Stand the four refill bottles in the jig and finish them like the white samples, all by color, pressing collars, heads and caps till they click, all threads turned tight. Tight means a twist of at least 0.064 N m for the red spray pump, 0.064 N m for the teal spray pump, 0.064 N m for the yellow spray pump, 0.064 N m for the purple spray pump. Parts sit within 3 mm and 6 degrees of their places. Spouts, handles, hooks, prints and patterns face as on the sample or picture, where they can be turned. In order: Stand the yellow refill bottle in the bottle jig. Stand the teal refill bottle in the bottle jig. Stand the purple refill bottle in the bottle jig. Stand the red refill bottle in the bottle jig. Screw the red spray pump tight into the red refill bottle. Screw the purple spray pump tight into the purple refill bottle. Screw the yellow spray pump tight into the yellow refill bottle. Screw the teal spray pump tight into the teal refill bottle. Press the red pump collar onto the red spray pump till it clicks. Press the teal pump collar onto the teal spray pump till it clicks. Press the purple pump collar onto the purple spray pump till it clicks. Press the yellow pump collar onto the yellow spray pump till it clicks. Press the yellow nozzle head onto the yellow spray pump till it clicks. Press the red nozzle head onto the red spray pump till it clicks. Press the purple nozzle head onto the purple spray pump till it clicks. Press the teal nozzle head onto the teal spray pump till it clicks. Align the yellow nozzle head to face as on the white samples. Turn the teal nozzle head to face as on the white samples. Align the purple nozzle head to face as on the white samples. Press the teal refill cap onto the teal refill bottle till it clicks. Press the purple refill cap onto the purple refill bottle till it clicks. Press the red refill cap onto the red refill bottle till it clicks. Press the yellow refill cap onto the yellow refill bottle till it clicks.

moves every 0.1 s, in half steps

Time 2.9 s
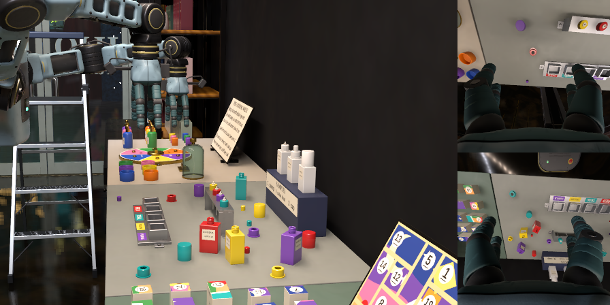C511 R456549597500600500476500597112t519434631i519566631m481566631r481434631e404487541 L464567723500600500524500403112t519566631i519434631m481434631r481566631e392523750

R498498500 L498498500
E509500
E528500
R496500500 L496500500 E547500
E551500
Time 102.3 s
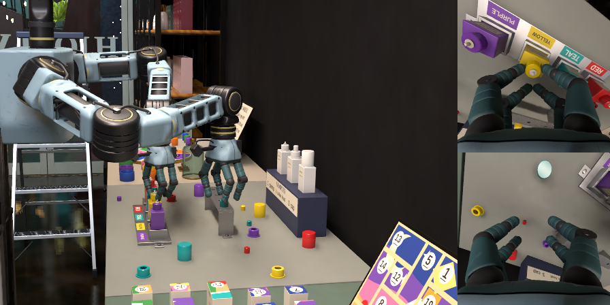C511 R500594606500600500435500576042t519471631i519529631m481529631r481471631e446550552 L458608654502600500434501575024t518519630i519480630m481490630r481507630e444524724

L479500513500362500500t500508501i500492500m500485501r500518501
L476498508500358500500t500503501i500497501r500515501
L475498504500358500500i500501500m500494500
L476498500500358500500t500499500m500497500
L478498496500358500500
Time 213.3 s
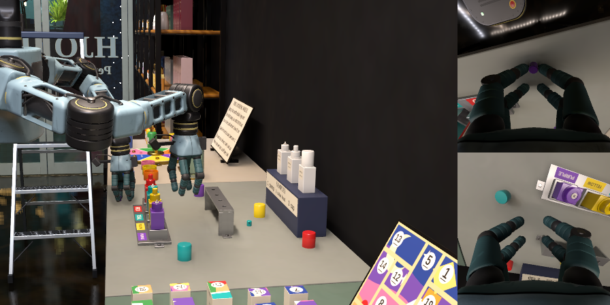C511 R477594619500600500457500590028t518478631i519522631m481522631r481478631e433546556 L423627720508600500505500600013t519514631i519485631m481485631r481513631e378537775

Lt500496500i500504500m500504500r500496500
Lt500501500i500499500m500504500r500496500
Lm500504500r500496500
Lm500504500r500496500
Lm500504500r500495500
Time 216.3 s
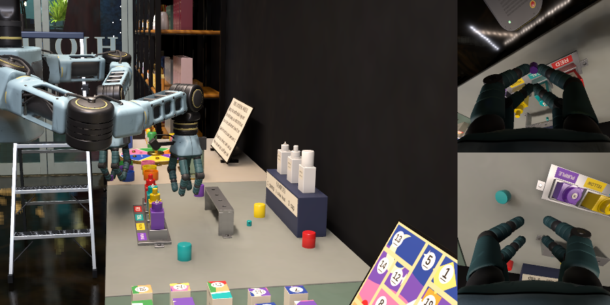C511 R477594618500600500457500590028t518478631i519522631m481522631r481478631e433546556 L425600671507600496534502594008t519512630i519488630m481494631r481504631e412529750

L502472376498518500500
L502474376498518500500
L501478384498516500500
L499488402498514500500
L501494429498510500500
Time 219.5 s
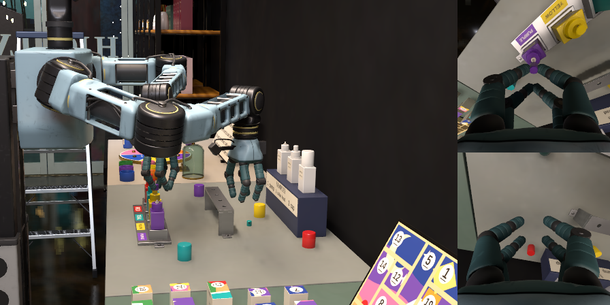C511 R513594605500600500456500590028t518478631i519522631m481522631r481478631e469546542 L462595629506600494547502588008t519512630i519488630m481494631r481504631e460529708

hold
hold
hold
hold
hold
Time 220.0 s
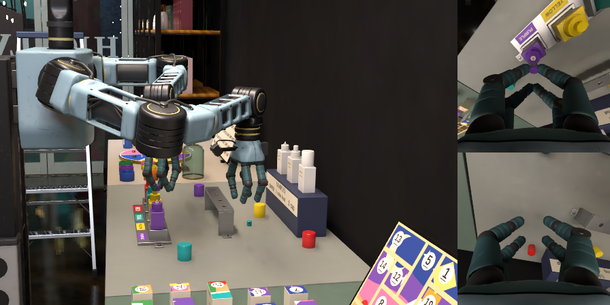C511 R514594604500600500456500590028t518478631i519522631m481522631r481478631e469546543 L463595629506600495547502588008t519512630i519488630m481494631r481504631e460529707

hold
hold
L498514500t500485493i500523488m500525485r500475485
L496526499t500478488i500533479m500534475r500466474
L496530499t500477487i500535477m500536472r500464472
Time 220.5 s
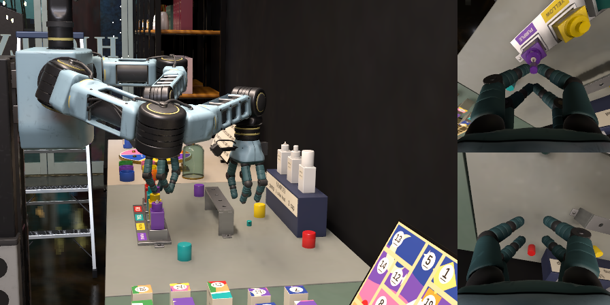C511 R514594604500600500456500590028t518478631i519522631m481522631r481478631e469546543 L463597629506600495547502588007t519511630i519488630m481494631r481504631e460530707

L496526499t500477487i500535476r500464471
L496520501
L498516502
L498514502
L498514502
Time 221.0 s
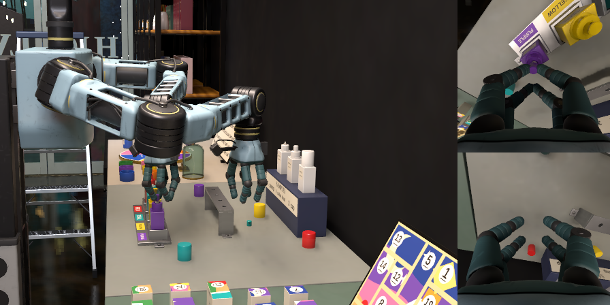C511 R514594604500600500456500590028t518478631i519522631m481522631r481478631e469546543 L462602628506600495547502588007t519511629i519488630m481494631r481504631e460533706

L498516502
L498520502
L498520502
L498520502
L498516502
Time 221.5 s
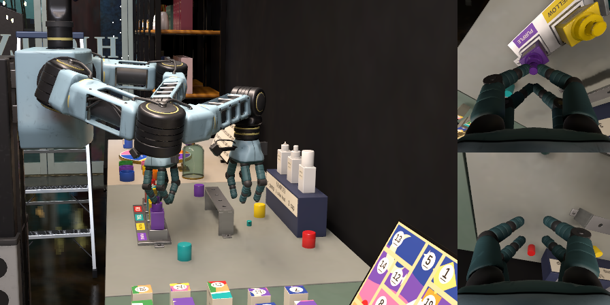C511 R513594604500600500456500590028t518478631i519522631m481522631r481478631e469546543 L462604628505600495546502589006t519511629i519488630m481494631r481504631e460534706

hold
L498510502
L498506502
L498502502
hold
L498502502
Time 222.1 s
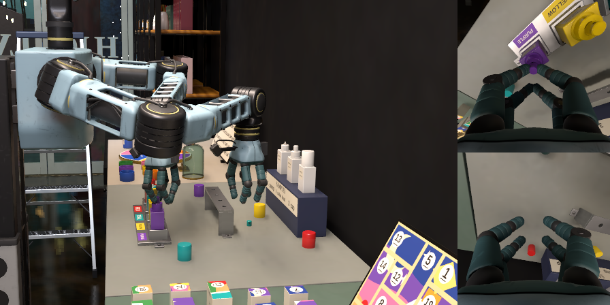C511 R514594604500600500456500590028t518478631i519522631m481522631r481478631e469546543 L463603628505600495546502589006t519511629i519488630m481494631r481504631e460534706

hold
hold
L498500502500500500500
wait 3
L498500502
hold
Lm500535472r500465471
Lm500534472r500466471
Rt500494500i500505500m500506500r500494500 Lt500484492i500526485m500525482r500475482
R498498502500502500500 Lt500495498i500508497m500506496r500494496
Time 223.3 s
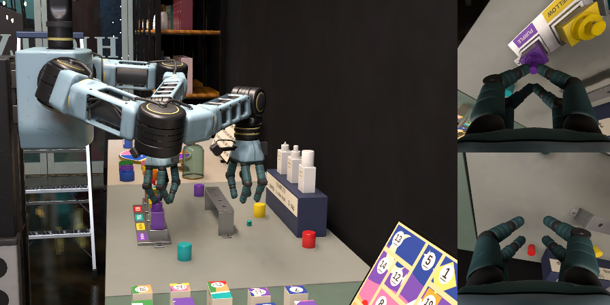C511 R514594604500600500456500590030t518477631i519523631m481523631r481477631e469546543 L463603628505600495546502589007t519511629i519488630m481494630r481504630e460534706

L496502501500502498500t500501500i500499500m500495500r500505500
Rr500498500 Lt500503500i500497500m500493500r500507500
R499502506 L496502501500500498500t500505500i500495500m500490500r500510500
R501510527500500498500 L498498502498498500500t500512501i500489501m500485501r500517501
R503520551501502496500 L499490504t500511502
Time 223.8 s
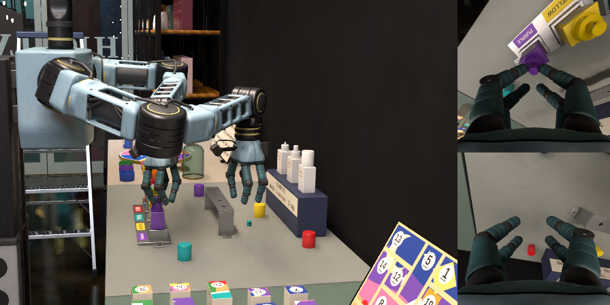C511 R514595606500600500457500590039t518472631i519527631m481527631r481472631e470546544 L462604628506600495547502588020t519518629i519482630m481484631r481515631e460533706

R508532579503506494500 L502472513500500502500t500504501i500496500
R511540596503508492500 L504458531504500503500m500497500r500503500
R513544606503508492500 L512460567505500505500t500498500i500501500
R512546610503508492500 L519470599505500505500
R512546610503510492500 L523482620505500505500m500501500
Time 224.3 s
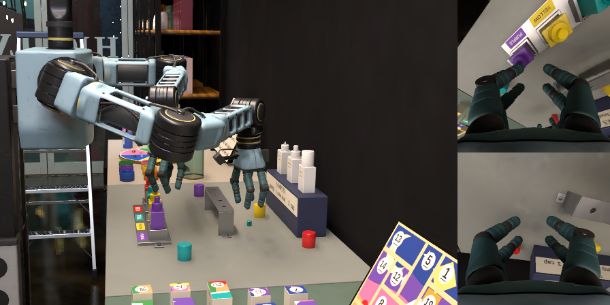C511 R517603625504600502462500592039t518472631i519527631m481528631r481472631e476551559 L465597638503600496546502589028t519522631i519478631m481476631r481523631e458530716

R514546612503510492500 L525488629505500505500
R514546610501510494500 L525492629505500505500r500499500
R515546608501508496500 L525494629505500505500m500501500
R513548606501508496500 L523496628
R512548600501508496500 L525496629r500499500
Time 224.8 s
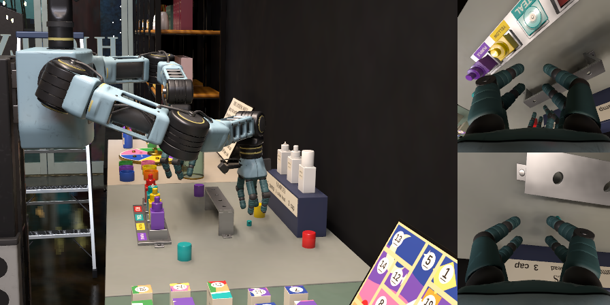C511 R521614650506600502468500595039t518472631i519527631m481528631r481472631e478555583 L471595666500600499547501589028t519522631i519478631m481478631r481523631e446528738

R511544583503508496500 L525494629
R507536560502506498500 L525494629e425492568
R504522533 L524494626
R500510510500502498500 L524494626
L524494626
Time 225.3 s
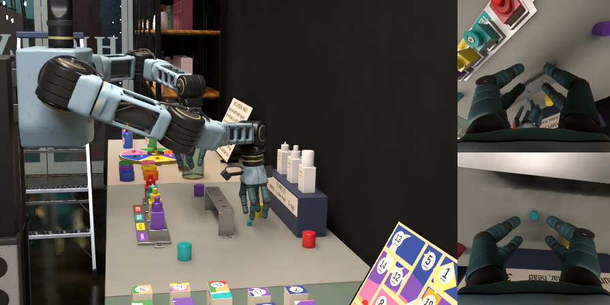C511 R522621663507600502472500596039t518472631i519527631m481528631r481472631e474555600 L476594695500600499547501589028t519522631i519478631m481478631r481522631e429527754

R499500496 L526494625
L526496625
L524500622
L519504605
L514508580
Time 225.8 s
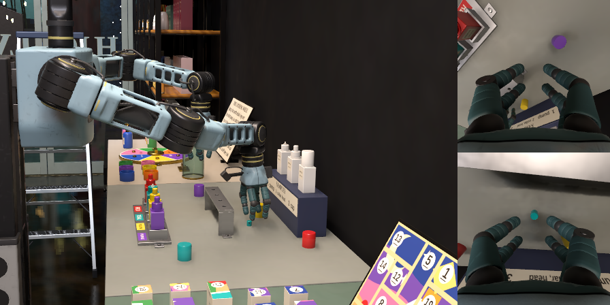C511 R523622663508600502473500596039t518472631i519527631m481528631r481472631e474555599 L482593722500600499546501589028t519522631i519478631m481478631r481522631e416528760

L508506544
hold
hold
hold
hold
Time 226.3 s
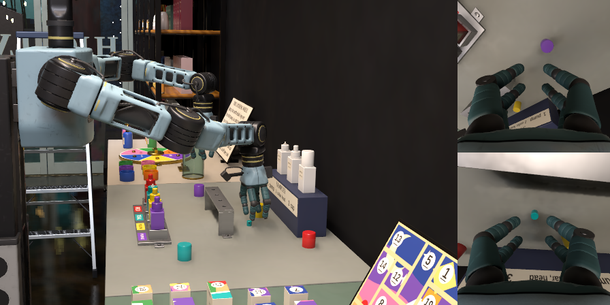C511 R523622663508600502473500596039t518472631i519527631m481528631r481472631e474555599 L483594728500600499546501589028t519522631i519478631m481478631r481522631e415529761

hold
L499498496
R497498495 L499498494
hold
hold
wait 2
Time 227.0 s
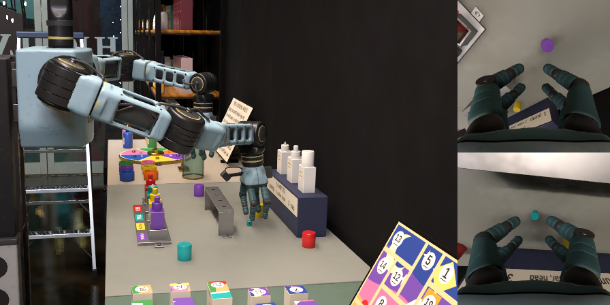C511 R523622662508600502473500596039t518472631i519527631m481528631r481472631e475555599 L484594728500600500546500589028t519522631i519478631m481478631r481522631e415529761

R498504500t500504500i500495500m500495500r500505500
R500512500500502500500
R500520500500504500500t500504500i500494500m500495500r500505500
R500522500t500504500i500494500m500495500r500505500
R498518500t500504500i500495500m500495500r500505500
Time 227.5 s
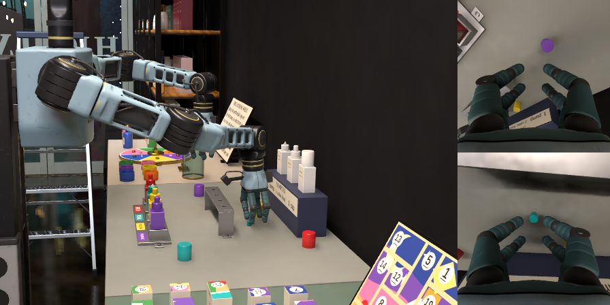C511 R523625663507600501474501597026t518478631i519520631m481521631r481479631e473556601 L484594728500600500546500589028t519522631i519478631m481478631r481522631e415529761

R498512498t500504500i500495500m500495500r500505500
R498508498t500504500i500495500m500495500r500505500
R498506498t500504500i500495500m500495500r500505500
Rt500504500i500495500m500495500r500505500
Rt500504500i500495500m500495500r500505500
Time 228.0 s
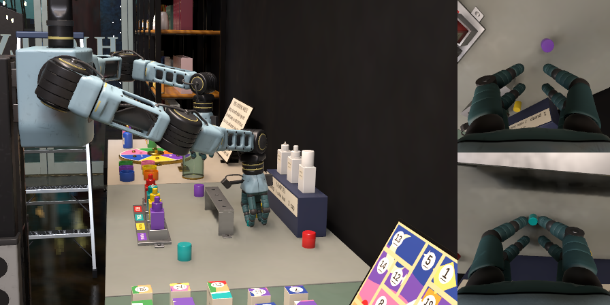C511 R523627663508600502474500597013t518484631i519513631m481514631r481486631e473556602 L484594728500600500546500589028t519522631i519478631m481478631r481522631e415529761

Rt500504500i500495500m500495500r500505500
Rt500502500i500497500m500495500r500505500
Rt500499500i500500499m500495500r500505500
Ri500500499m500495500r500505500
Rm500495500r500505500
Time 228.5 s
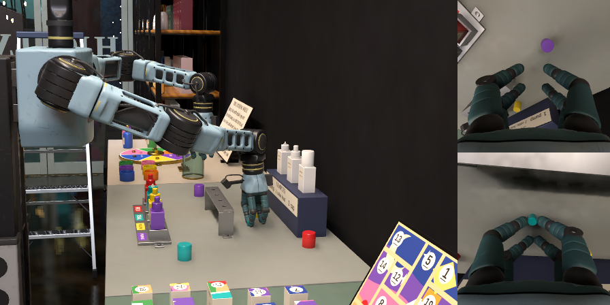C511 R523627663508600501474501597012t518484631i519513631m481507631r481493631e473556602 L484594728500600500546500589028t519522631i519478631m481478631r481522631e415529761

Rt500503499i500494498m500497498r500503498
Rt500509497i500486494m500490494r500510494
Rt500514495i500480491m500483490r500517490
Rt500514495i500479490m500481490r500518490
R496494497m500482490
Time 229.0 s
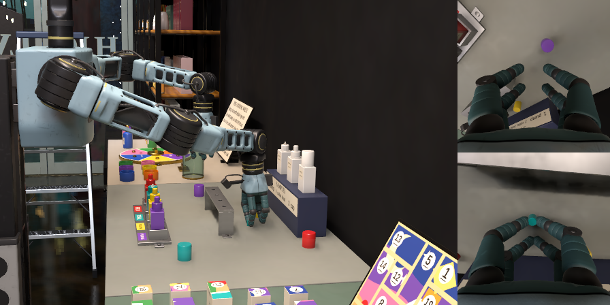C511 R523627663508600501474501597008t518486630i519510631m481505630r481494630e473556602 L484594728500600500546500589028t519522631i519478631m481478631r481522631e415529761

R494470499502496500500
R488440500502490500500
R471410503502484500500
R450398505502478500500
R423402510502476500500
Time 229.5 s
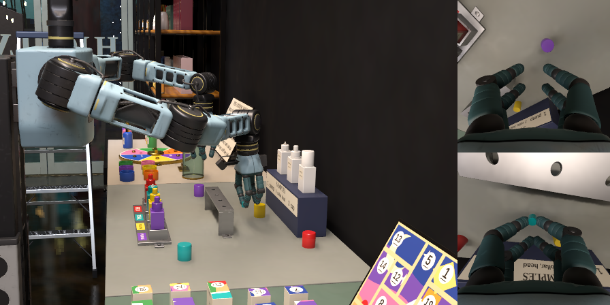C511 R519614664508600503466499594008t518486631i519510631m481505630r481494630e476553596 L484594728500600499546501589028t519522631i519478631m481478631r481522631e415529761

R400418514502474502500
R383438517502474502500
R374456520502472502500 L498498498
R370468521500474502500
R366474520500474502500
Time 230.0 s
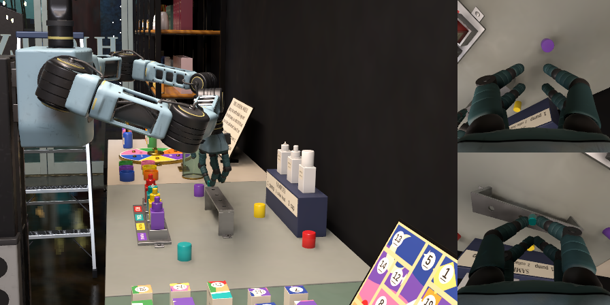C511 R492600669507600506447498584008t518486631i519510631m481505630r481494630e478553590 L484594728500600500546501589028t519522631i519478631m481478631r481522631e415529761

R366476520500474502500
R364476520500474502500
R364478522500474502500
R368482521500474502500
R385488518500476502500
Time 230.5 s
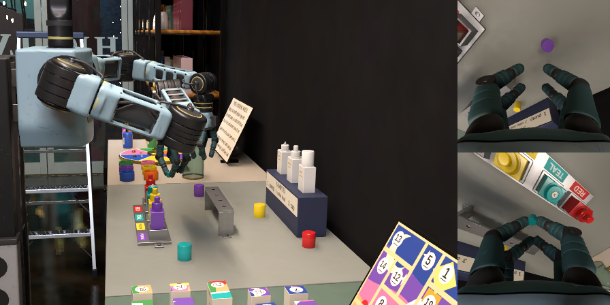C511 R463595674506600507431499572008t518486631i519510631m481505630r481494630e476554595 L484594728500600500546501589028t519522631i519478631m481478631r481522631e415529761

R410496512500482502500
R444500506
R473500501500496502500
R492500499500498502500
hold
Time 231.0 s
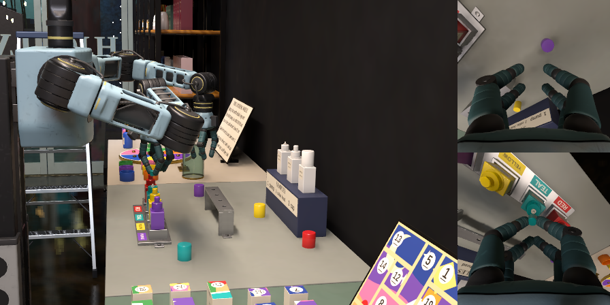C511 R454595675504600507426498568008t518486631i519510631m481505630r481494630e474555600 L484594728500600500546500589028t519522631i519478631m481478631r481522631e415529761

hold
R498512502t500515493i500476487m500479488r500521488
R497526504t500523487i500465476m500469477r500531477
R497530504t500524486i500464474m500467475r500533475
R498526500500498500500t500524487i500463474
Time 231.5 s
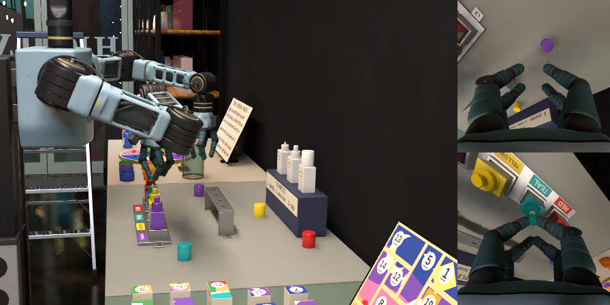C511 R454599676504600507426498568007t518487630i519510631m481505630r481495629e474556600 L484594728500600500546500589028t519522631i519478631m481478631r481522631e415529761

R498520498i500463473
R498518498
R498514498
R498514498
R498516498
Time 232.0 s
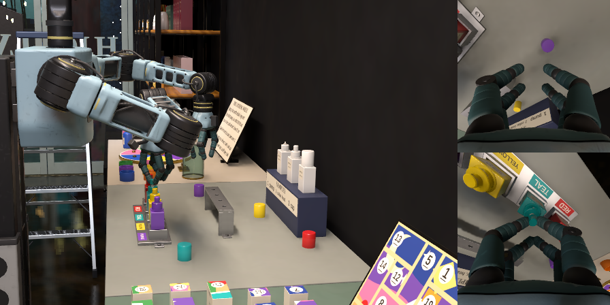C511 R454602676504600507426498567006t518488629i519510631m481505630r481495629e473557600 L483594728500600500546500589028t519522631i519478631m481478631r481522631e415529761

R498518498
R498520498
R498520498
R498520498
hold
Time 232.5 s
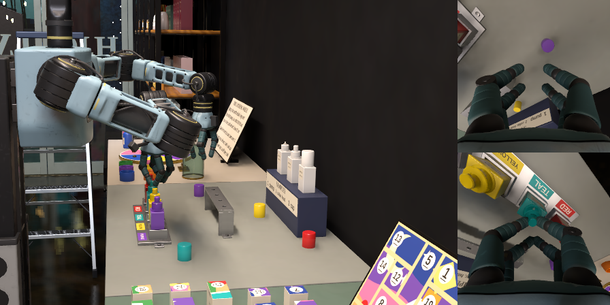C511 R454603676503600507426498567006t518487629i519509630m481505630r481495629e473558600 L483594728500600500546500589028t519522631i519478631m481478631r481522631e415529761

R498510498
R498504498
R498502498
R498500498
hold
hold
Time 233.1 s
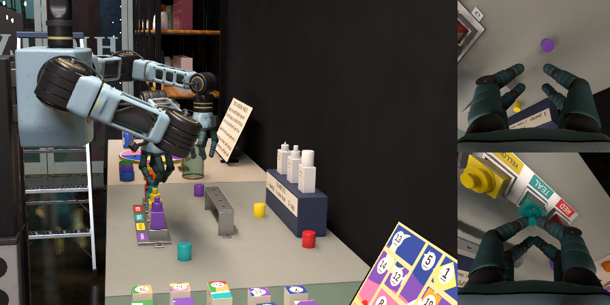C511 R454603676504600507426498567006t518487629i519510630m481505630r481495629e473558600 L484594728500600500546500589028t519522631i519478631m481478631r481522631e415529761

R498500498500500500500
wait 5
R498500498m500468475r500532475
Rm500469475r500531475
Rt500523488i500465475m500471476r500529476
Rt500511495i500481491m500486491r500514491
R498502498502502498500t500499500i500501500m500504500r500496500
Rt500498500i500502500m500506501r500494501
Rt500496500i500504500m500508501r500492501
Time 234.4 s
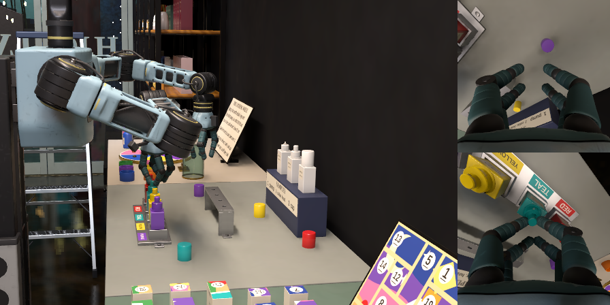C511 R454603676504600507426498567011t518485630i519512631m481508629r481492629e473558600 L484594728500600500546500589028t519522631i519478631m481478631r481522631e415529761

R498498498500500500500t500488501i500513500m500519501r500482501
R498496498t500480501i500520500m500522501r500479501
R498484498500492500500t500487501i500515500
R496472499498480502500t500496501
R492468499496452501500t500502500m500504500
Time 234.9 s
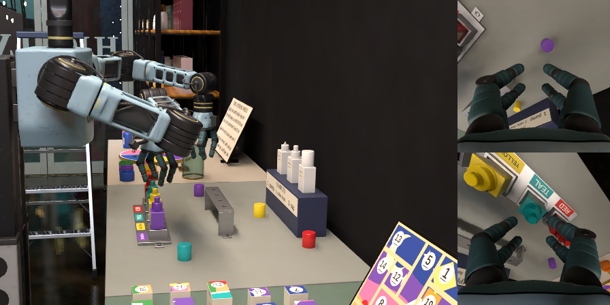C511 R453601676503600507423498564045t518468631i519529631m481530631r481471631e473557600 L484594728500600500546500589028t519522631i519478631m481478631r481522631e415529761

R490474498494420501500m500501500
R487482494494396501500
R486486489494386501500
R483490483494382499500
R484492479494382497500m500499500r500501500
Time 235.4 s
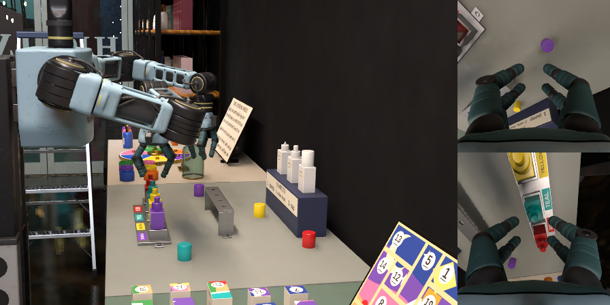C511 R451597675499600503400499495044t518470631i519530631m481531631r481469631e475550601 L484594728500600500546500589028t519522631i519478631m481478631r481522631e415529761

R484492475494380497500
R485492471496382499500
R487492469498380500500
R490492466500382500500
R495494462500382500500
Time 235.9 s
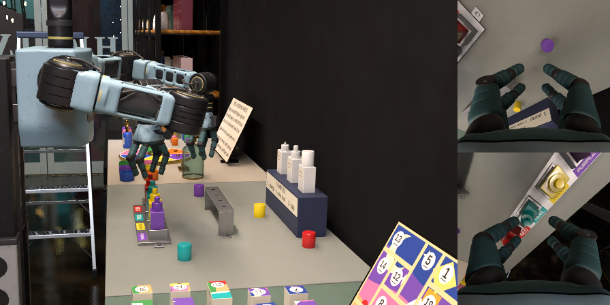C511 R448595669500600500443500418044t518470631i519530631m481530631r481470631e478545599 L484594728500600500546501589028t519522631i519478631m481478631r481522631e415529761

R495494460500382500500e509490473
R499494461500380500500
R501494462500380500500
R505494462500380500500
R509496461500382500500
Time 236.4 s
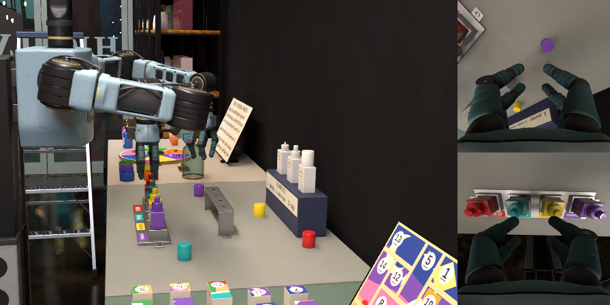C511 R448594661500600500531500405044t518470631i519530631m481530631r481470631e480542592 L484594728500600500546501589028t519522631i519478631m481478631r481522631e415529761

R513496464498382500500
R515496464498382500500
R516496468500380500500
R520496471500380500500
R521498473500380500500
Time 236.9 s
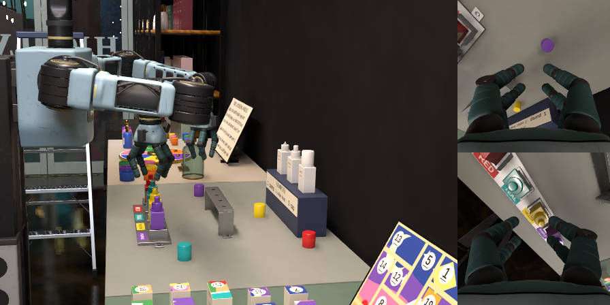C511 R452593654500600500594500466044t518470631i519530631m481530631r481470631e482538584 L484594728500600500546501589028t519522631i519478631m481478631r481522631e415529761

R520500477500382500500
R520502479500382500500
R519502483500380500500
R517504487500380500500
R516506491500380500500
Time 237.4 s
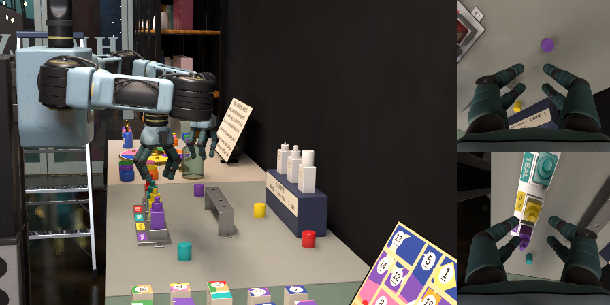C511 R457594650500600500584500554044t518470631i519530631m481530631r481470631e482535578 L484594728500600500546500589028t519522631i519478631m481478631r481522631e415529761

R513510496500382500500
R512514502500382498500
R507514505500394498500
R503512507500414498500
R499508504500442500500
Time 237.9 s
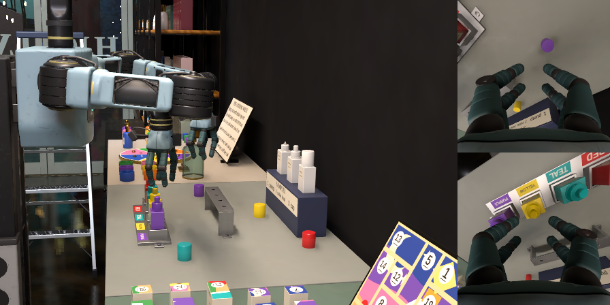C511 R459596651501600500522500598044t518470631i519530631m481530631r481470631e482535578 L484594728500600500546500589028t519522631i519478631m481478631r481522631e415529761

hold
hold
R498500498
hold
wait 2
R498506498t500505500i500495500m500495500r500504500
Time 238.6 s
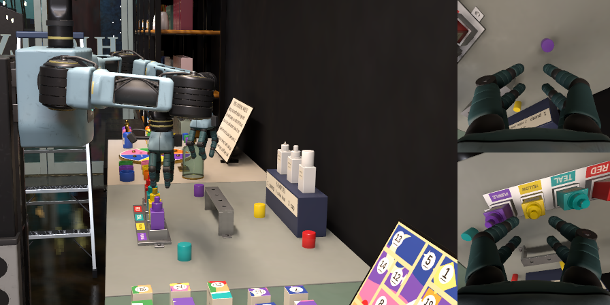C511 R459597651500600500503500600044t518470631i519530631m481530631r481470631e482535578 L484594728500600500546500589028t519522631i519478631m481478631r481522631e415529761

R498514498
R496520499i500495500r500504500
R498520500t500505500i500495500m500496500r500504500
R498520500i500495500m500496500r500504500
R498520498t500504500i500495500m500496500r500504500
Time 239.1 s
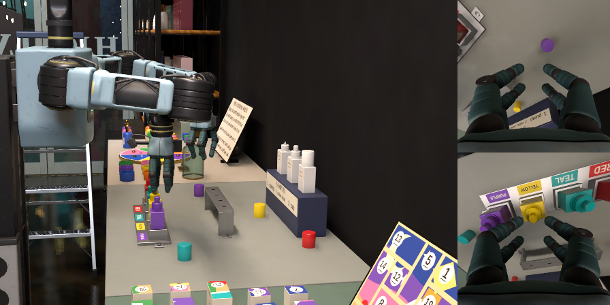C511 R459601652500600500503500600029t518478631i519523631m481524631r481475631e482537579 L484594728500600500546500589028t519522631i519478631m481478631r481522631e415529761

R496514497t500504500i500495500m500496500r500504500
Rt500504500i500495500m500496500r500504500
Rt500504500i500495500m500496500r500504500
Rt500504500i500495500m500496500r500504500
Rt500504500i500495500m500496500r500504500
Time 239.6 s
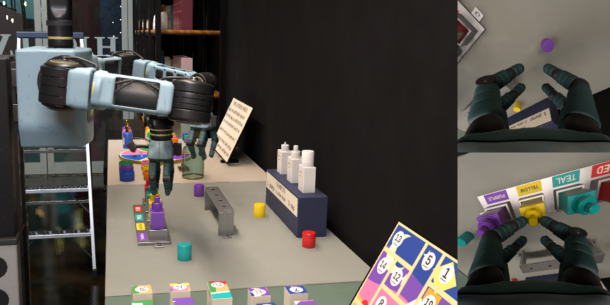C511 R459603652500600500503500600017t518483631i519516631m481519631r481481631e482537579 L484594728500600500546500589028t519522631i519478631m481478631r481522631e415529761

Rt500504500i500495500m500496500r500504500
Rt500504500i500495500m500496500r500504500
Rt500499500i500500501m500502500r500504500
Rt500499500i500501500r500504501
Rt500501499i500498499m500499500r500499500
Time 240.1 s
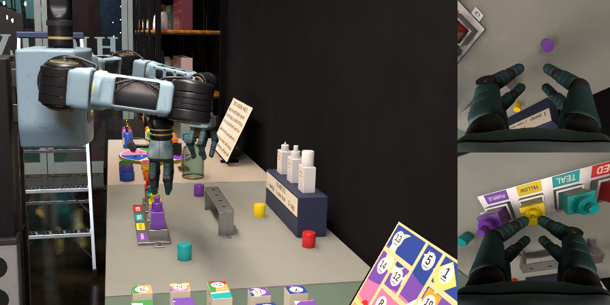C511 R459603652500600500503500600013t518485631i519514632m481517631r481487631e482537579 L484594728500600500546500589028t519522631i519478631m481478631r481522631e415529761

Rt500508497i500488495m500489496r500508496
Rt500514494i500479490m500479491r500517491
Rt500517492i500474486m500476488r500522488
Rm500483492r500516492
Rt500516493
